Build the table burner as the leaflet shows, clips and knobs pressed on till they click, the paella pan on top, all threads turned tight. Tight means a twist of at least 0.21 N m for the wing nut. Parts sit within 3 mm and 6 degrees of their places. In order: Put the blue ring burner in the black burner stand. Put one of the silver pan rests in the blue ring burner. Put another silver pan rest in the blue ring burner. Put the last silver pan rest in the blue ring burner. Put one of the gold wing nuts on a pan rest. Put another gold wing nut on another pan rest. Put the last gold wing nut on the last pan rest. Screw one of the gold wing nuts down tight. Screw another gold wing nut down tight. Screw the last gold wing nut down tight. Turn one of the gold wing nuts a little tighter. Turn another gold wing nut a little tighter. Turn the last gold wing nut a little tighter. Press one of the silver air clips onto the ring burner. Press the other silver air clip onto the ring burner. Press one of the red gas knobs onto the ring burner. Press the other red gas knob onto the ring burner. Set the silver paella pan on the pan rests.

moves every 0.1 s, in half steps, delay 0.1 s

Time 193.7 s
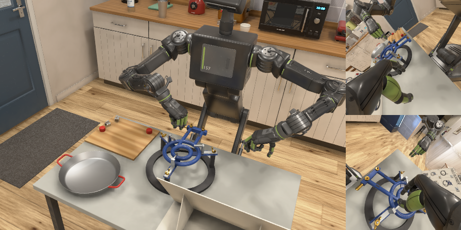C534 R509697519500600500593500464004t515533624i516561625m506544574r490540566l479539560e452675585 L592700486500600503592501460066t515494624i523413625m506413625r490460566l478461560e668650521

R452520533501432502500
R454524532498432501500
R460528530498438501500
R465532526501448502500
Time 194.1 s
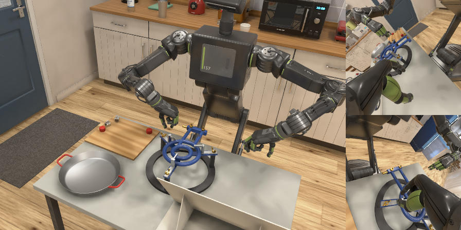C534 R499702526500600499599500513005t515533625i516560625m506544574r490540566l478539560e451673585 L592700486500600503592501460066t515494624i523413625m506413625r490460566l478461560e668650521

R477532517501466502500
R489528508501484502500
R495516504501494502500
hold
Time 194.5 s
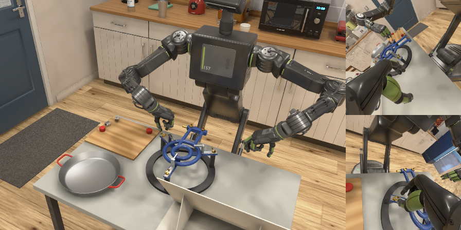C534 R495708529499600500594501534005t515533625i516560625m506544574r490540566l478539560e452674585 L592700486500600503592501460066t515494624i523413625m506413625r490460566l478461560e668650521

R501500502
hold
R501502502
R502510503
R501522504
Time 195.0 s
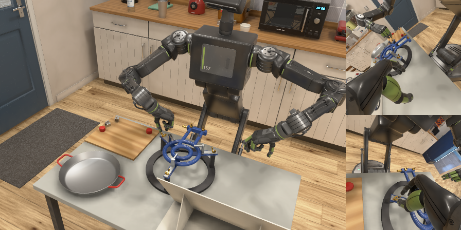C534 R495708528499600500594501534005t515533625i516560625m506544574r490540566l478539560e452674585 L592700486500600503592501460066t515494624i523413625m506413625r490460566l478461560e668650521

R501524504499500498500
R500522503
R501516502
R501512502
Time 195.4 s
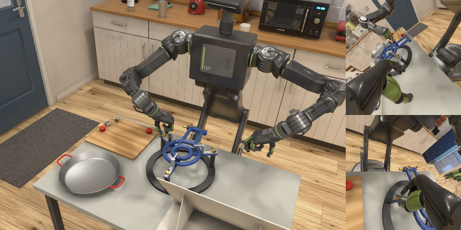C534 R495713529500600500594500534005t515533625i516560625m506544574r490540566l478539560e452676586 L592700486500600503592501460066t515494624i523413625m506413625r490460566l478461560e668650521

hold
hold
hold
R500502503500514500500
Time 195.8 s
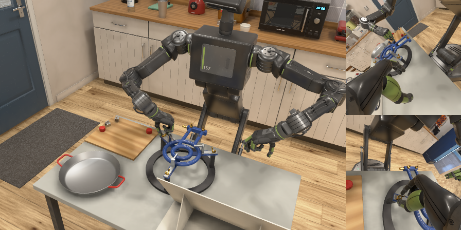C534 R495714529500600500594500534005t515533625i516560625m506544574r490540566l478539560e452677586 L592700486500600503592501460066t515494624i523413625m506413625r490460566l478461560e668650521

R500502503500538500500
R500500503500554500500
R500498503499560498500
R500500503499562498500t500501499
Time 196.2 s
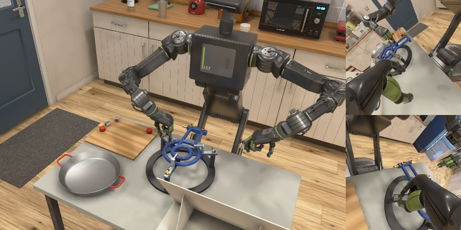C534 R495714529499600500600501505006t514532625i516561625m506544574r490540566l478539560e450678592 L592700486500600503592501460066t515494624i523413625m506413625r490460566l478461560e668650521

R500500503499560498500
R501500502499560498500t503502499
R500500500499562498500t506503500i499500500m501500500
R500498500499552498500t508503500
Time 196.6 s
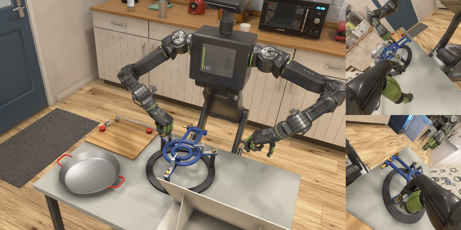C534 R495714529500600500592500461007t509531624i516560625m506544574r490540566l478539560e447680603 L592700486500600503592501460066t515494624i523413625m506413625r490460566l478461560e668650521

R498498501499536498500t507505499i499498499l500500499e491494524
R498500501500526500500t507509498i500493498m500500498r500500498l501500498
R498500501500522500500t508512497i501490497m500500497r500500497l501500497
R499498498500522500500t509512498i501489497m500500497
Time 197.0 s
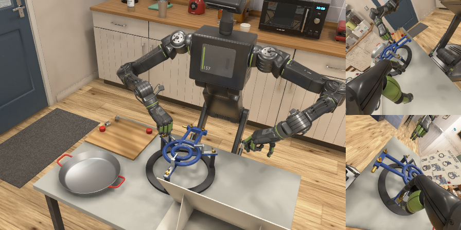C534 R495714529500600500581500441006t507532623i516560625m507544574r490540566l478539559e445680608 L592700486500600503592501460066t515494624i523413625m506413625r490460566l478461560e668650521

R497498500500522500500m500500497r500500497l501500497
R498498501500522500500m500500497r500500497
R498498501498522501500t510510498i500493497m500500497l501500498
R498500501498522501500t510507499i500495498m500500497r500500497l500500498
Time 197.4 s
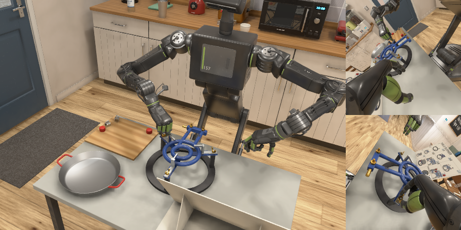C534 R496714529500600500569500428004t505533623i517558625m507544569r491540562l480539556e445680611 L592700486500600503592501460066t515494624i523413625m506413625r490460566l478461560e668650521

R498500501500522500500t510506500i499497499m500500497l500500498
R497498500500522500500t510504500i498498499r499501498l500501499
R497498500500522500500m499500500r499502500l500501500
R497500500500522500500t511504500i499499499m500500502r499501501l500501501
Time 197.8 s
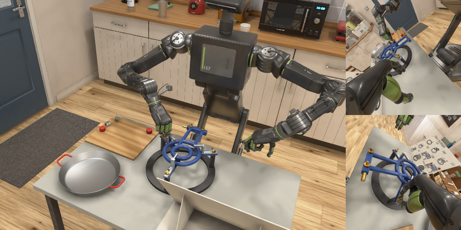C534 R496714529500600500558500419005t504532623i517559625m507544566r490540559l479540554e445681612 L592700486500600503592501460066t515494624i523413625m506413625r490460566l478461560e668650521

R497500500498522501500t511503500i499499500m500500503r500500502l500500502
R496498501498524501500t511504500i499498500r500500502
R498500501500496500500t511506500i499496499
Rr500501500
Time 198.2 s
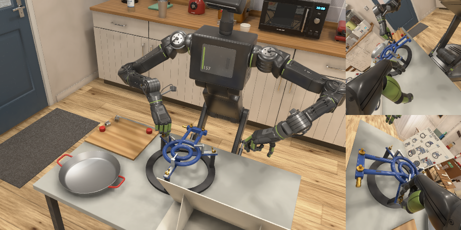C534 R496714529500600500547500412005t504532623i517560625m506544569r490541561l479540556e446682613 L592700486500600503592501460066t515494624i523413625m506413625r490460566l478461560e668650521

Rm500500499r500500499l500500499
R500500503500502500500
hold
R500500500500498500500t510505500i499498499
R500500500500478500500t510504500
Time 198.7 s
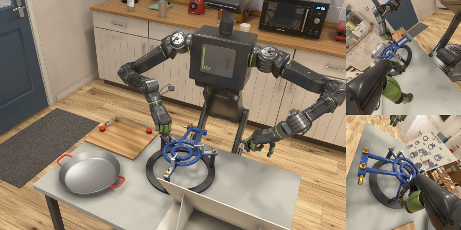C534 R495714529500600500552500415005t505532623i517559625m506544568r490541561l478540555e446681613 L592700486500600503592501460066t515494624i523413625m506413625r490460566l478461560e668650521

R498500501500456500500t510503500i499499500m500500501r500500501l501500501
R498500501500446500500t509502500i499500500m500500502r500500502
R498496501500446500500t507500500i499502500r500499503l500500502
R501486502500466500500t505499500i499503500m500500502r500499504l500500503
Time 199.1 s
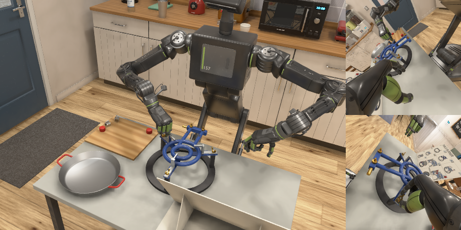C534 R495714529500600501577500436005t511532624i516560625m507544569r490541562l479540556e445679610 L592700486500600503592501460066t515494624i523413625m506413625r490460566l478461560e668650521

R501472502t504498500i499503500m500500502l500500502
R501452504m500500502l500500502
R500438503m500500502r500500501
R500444503m500500502
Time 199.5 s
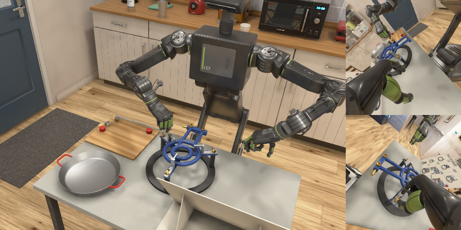C534 R495706529501600500583500444009t515530624i515563625m507544572r490540565l478540558e444677606 L592700486500600503592501460066t515494624i523413625m506413625r490460566l478461560e668650521

R501462502l500499501
R501482502
Rm500500501l501499501
hold
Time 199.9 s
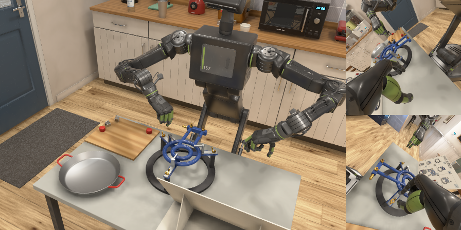C534 R495700529501600501583500444009t515530624i515564625m507544573r490540566l478539559e443674604 L592700486500600503592501460066t515494624i523413625m506413625r490460566l478461560e668650521

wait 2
B499499500
B492494501
B480486501
R499498508498500501500 B469478502
B464474502
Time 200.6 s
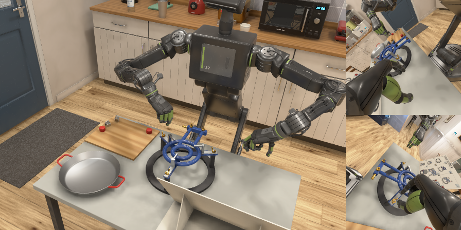C534 R495700532501600501583500444009t515530624i515564625m507544574r490540566l479539560e443674608 L592701490500600504592502460066t515494624i523413625m506413625r490460566l478461560e667650526

B466476502
B476483502
hold
hold
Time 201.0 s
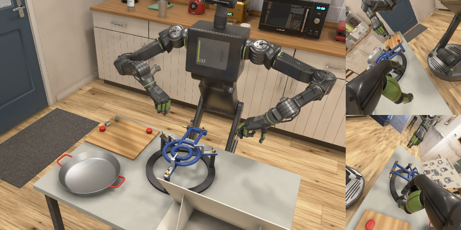C534 R492699549500600500583500444009t515530624i515564625m507544574r490540566l479539560e439674624 L589700507500600503592501460066t515494624i523413625m506412625r490460566l478461560e665650543

hold
hold
hold
hold
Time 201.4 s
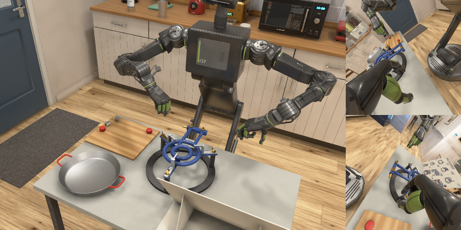C534 R492700549500600501583500445009t515530624i515564625m507544574r490540566l479539560e439674624 L589700507500600503592501461066t515494624i523413625m506413625r490460566l478461560e665650543

hold
hold
R489504505t500492500i500508500
R474508512500502500500t500491500i500509500
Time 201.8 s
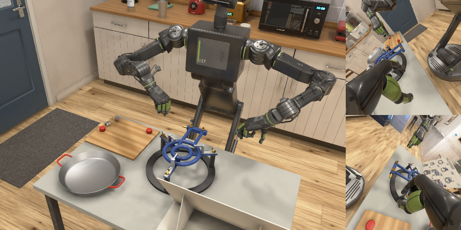C534 R492700549500600500583500445009t515530624i515564625m507544574r490540566l479539560e439674624 L589700507500600503592501461066t515494624i523413625m506413625r490460566l478461560e665650543

R449516522500506500500
R425522530500508500500i500503500
R405530536500510500500
R393534540500512500500
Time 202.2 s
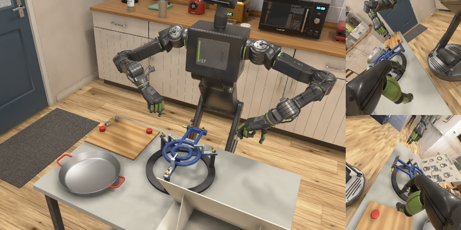C534 R482703553500600500581500442022t515522624i515572625m507544574r490540566l479539560e437672633 L589700508500600503592501461066t515494624i523413625m506413625r490460566l478461560e665650543

R387536542500512500500
R387536542500512500500
R387538542501512502500
R387540542501512502500
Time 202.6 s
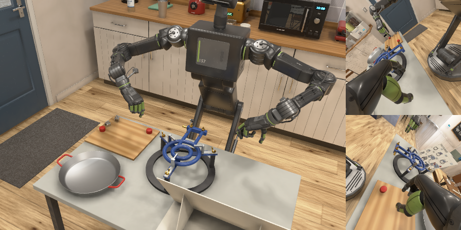C534 R458710562500600500576500435022t515521624i515572625m507544574r490540566l479539560e434667649 L589700508500600503592501461066t515494624i523413625m506413625r490460566l478461560e665650543

R389540541500512500500
R392540541500512500500
R404540538501510502500
R421536530501508502500
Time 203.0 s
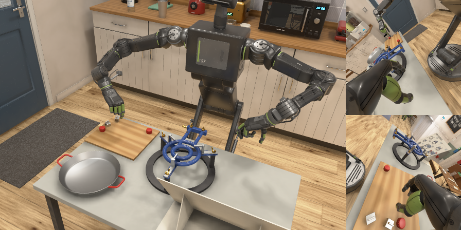C534 R434719572501600501569500428022t515521624i515572625m507544574r490540566l479539560e434663657 L589700508500600503592501461066t515494624i523413625m506413625r490460566l478461560e665650543

R448530520
R471522511501504502500
R488512504
hold
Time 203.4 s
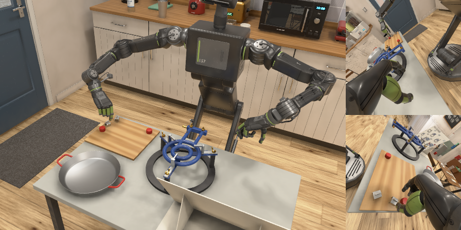C534 R421726576500600501566501425022t515521624i515572625m507544574r490540566l479539560e434665657 L589700508500600503592501461066t515494624i523413625m506413625r490460566l478461560e665650543

hold
hold
hold
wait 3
R500520503498498501500e500502497
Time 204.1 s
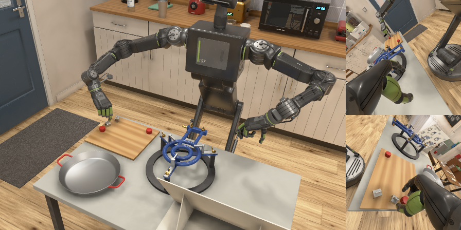C534 R421726576500600502566501425022t515521624i515572625m507544574r490540566l479539560e434665657 L589700508500600503592501461066t515494624i523413625m506413625r490460566l478461560e665650543

R501540504497496500500e503512493
R501546504499496498500
R501540504
R500530503t500504500i500495500m500499499l500500499
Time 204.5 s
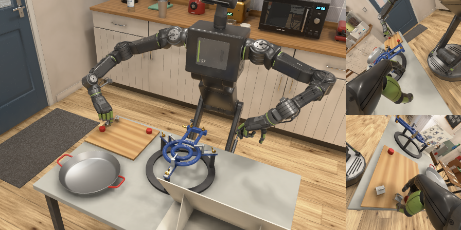C534 R420734577500600501568500426022t515521624i515572625m507544574r490540566l479539560e435667656 L589700508500600503592501461066t515494624i523413625m506413625r490460566l478461560e665650543

R501524502t500502500i500498500m500499500
Rt500505499i500495499m500500499
R500504500t500500501i500501500m499500501
Rt500503500i500496500l500500501
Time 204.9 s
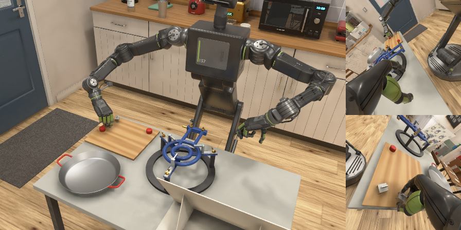C534 R421738577500600501568501427017t515525624i515568625m507543574r490540566l479539559e436670655 L589700508500600503592501461066t515494624i523413625m506413625r490460566l478461560e665650543

hold
R501502502t499504500
Ri500495500
Rt500503500
Rt500504500i500495500
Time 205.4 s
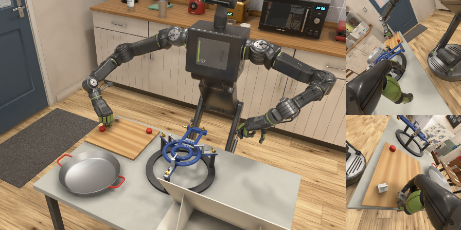C534 R421737577500600501568500427012t515527624i515566625m506543574r490540566l479539560e436670655 L589700508500600503592501461066t515494624i523413625m506413625r490460566l478461560e665650543

Rt500504500i500494500
Rt499500500i500497499
Rt500506498i501492497m500500499r500501499l500500499
Rt501512496i502487495m500500497r500500497l501500497
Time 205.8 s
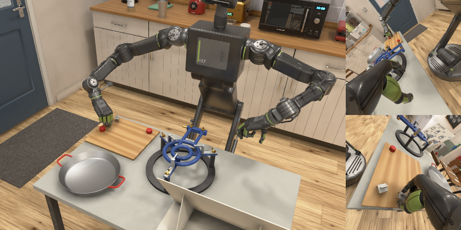C534 R421737577500600501568500427010t515529625i515564626m506543574r490540566l479539560e436670655 L589700508500600503592501461066t515494624i523413625m506413625r490460566l478461560e665650543

Rt502516495i503485495
Ri502486496m500500497r500500497
Rm500500497r500500497l501500497
Rm500500497r500500497
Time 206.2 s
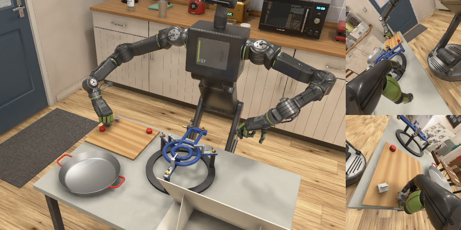C534 R420738577500600501568501427008t515530624i516562625m506543572r490540563l479539557e436670655 L589700508500600503592501461066t515494624i523413625m506413625r490460566l478461560e665650543

Rm500500497r500500497
R500500500m500500497r500500497l500500498
R500488500
R504472499m500500497r500501498l500501498
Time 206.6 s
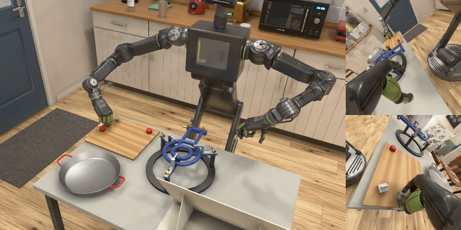C534 R421737577500600501568501427009t515529624i515562625m506544568r491540560l480539554e436670655 L589700508500600503592501461066t515494624i523413625m506413625r490460566l478461560e665650543

R526456491500498500500
R553448481500494500500m500500497r499501498
R577450469500492500500r499501499l500501499
R592458463500492500500
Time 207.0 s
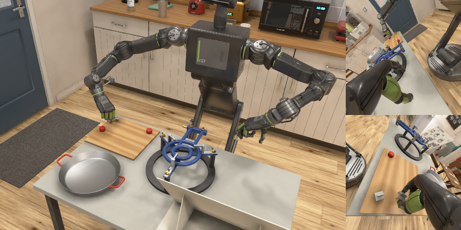C534 R426729575500600501569501428008t515530624i515562625m506544565r491541558l479540552e435666656 L589700508500600503592501461066t515494624i523413625m506413625r490460566l478461560e665650543

R601466459500490500500m500501498r500501499
R602470461500490500500r500501499l500501499
R602470461499490498500e501514467
R602472461499490498500e503518456
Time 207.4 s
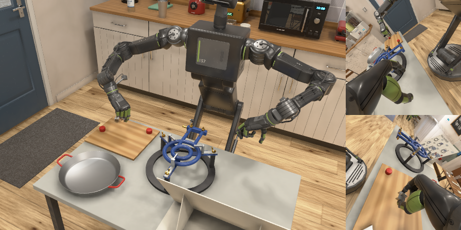C534 R447721566499600501574501433009t515530624i515562625m506545563r490541557l479541552e435668653 L589700508500600503592501461066t515494624i523413625m506413625r490460566l478461560e665650543

R601474459500490500500r500502499e507524448
R601474459500490500500
R601474459499490498500
R602478461499490498500
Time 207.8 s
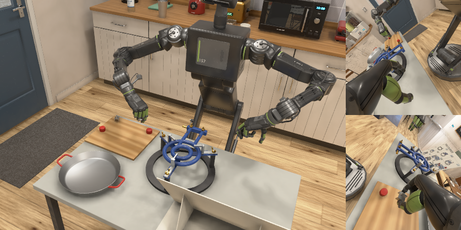C534 R469715557499600501579501439009t515530624i515562625m506545562r490543556l478542551e436672642 L589700508500600503592501461066t515494624i523413625m506413625r490460566l478461560e665650543

R604478459500490500500
R604478459500490500500
R603480458499490498500
R601482459499490498500
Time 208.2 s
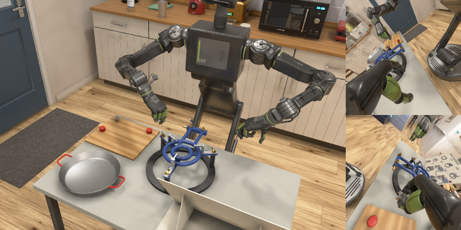C534 R491711548500600501583501445009t515530624i515562625m506545562r490543555l478542551e441678625 L589700508500600503592501461066t515494624i523413625m506413625r490460566l478461560e665650543

R602484461500492500500
R604484459500492500500
R604488459499490498500
R601492459499490498500
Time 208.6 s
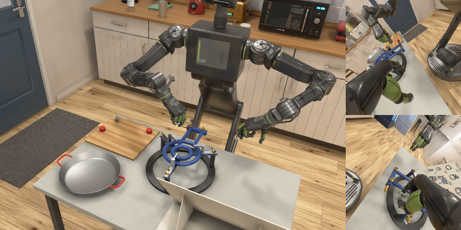C534 R511708539500600501586501450009t515530624i515562625m506545562r490543555l478542551e452681606 L589700508500600503592501461066t515494624i523413625m506413625r490460566l478461560e665650543

R596500462498490501500
R584510466498492501500
R555520480499496498500
R521524492499498498500
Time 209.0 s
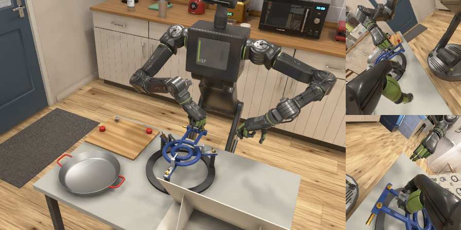C534 R534707529499600501590501457009t515530624i515562625m506545562r490543555l478542551e465681591 L589700507500600503592501461066t515494624i523413625m506413625r490460566l478461560e665650543

R504516499
hold
R500500503
hold
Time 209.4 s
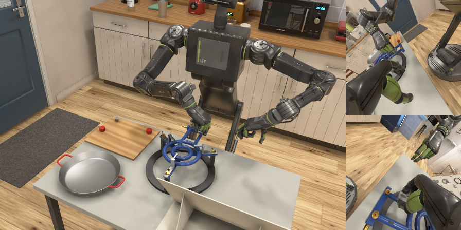C534 R537711528500600501591501458009t515530624i515562625m506545562r490543555l478542551e468682590 L589700508500600503592501461066t515494624i523413625m506413625r490460566l478461560e665650543

hold
hold
R498500504
R496500505
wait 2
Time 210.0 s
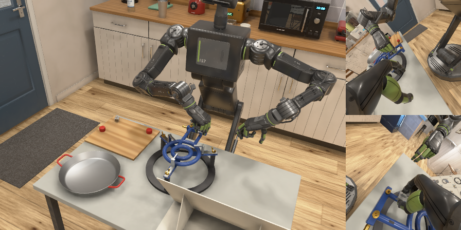C534 R537711528500600501591501458009t515530624i515562625m506545562r490543555l478542551e468683590 L589700507500600503592501461066t515494624i523413625m506413625r490460566l478461560e665650543

hold
R497506500500498500500
R495512496
R495514496500496500500
R496512498
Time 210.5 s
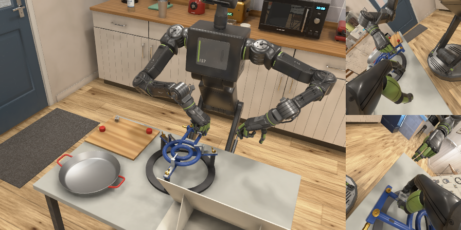C534 R537712528500600501591501459009t515530624i515562625m506545562r490543555l478542551e468683591 L589700508500600503592501461066t515494624i523413625m506413625r490460566l478461560e665650543

R497508500
R498506501498500501500
hold
hold
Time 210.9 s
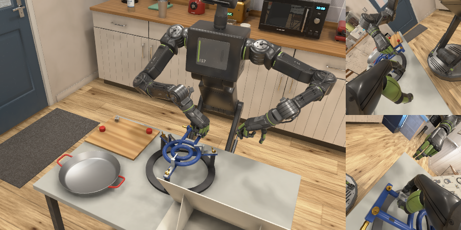C534 R536714527499600501592501460009t515530624i515562625m506545562r490543555l478542551e468683591 L589700507500600503592501461066t515494624i523413625m506413625r490460566l478461560e665650543

hold
hold
R500504503t503522493i504479492m500500501r499500501
R500510503t503526490i505475489
R498514501t503527490i505473489
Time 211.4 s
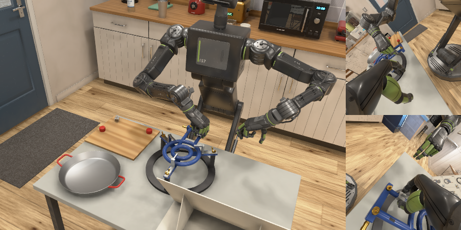C534 R536715527499600501592501460008t515530624i516562625m506545563r490543556l478542551e468684591 L589700507500600503592501461066t515494624i523413625m506413625r490460566l478461560e665650543

R498512501i505473488
R500512503t503527490r500500499
R500516503
R500520503
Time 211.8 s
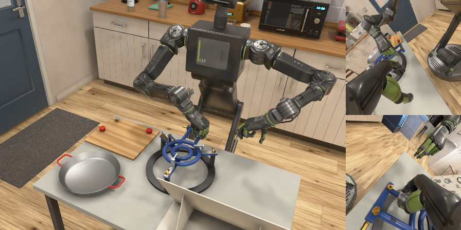C534 R536716527499600500592501460008t515530624i516561625m506545563r489543556l478542551e468684591 L589700508500600503592501461066t515494624i523413625m506413625r490460566l478461560e665650543

R498522504
R498512504
R498500504
R500494503
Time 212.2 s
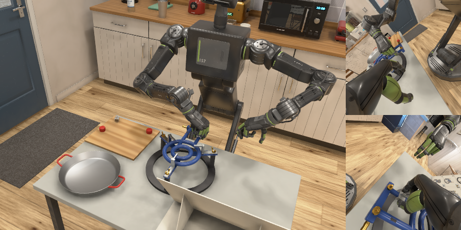C534 R536717527499600500592501460008t515530624i516561625m506545563r490543556l478542551e468685592 L589700508500600503592501461066t515494624i523413625m506413625r490460566l478461560e665650543

R500490503
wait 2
R500494503
R500498503t503521492i503480492
Rt501507498i501493498
Rt500499500i500501500
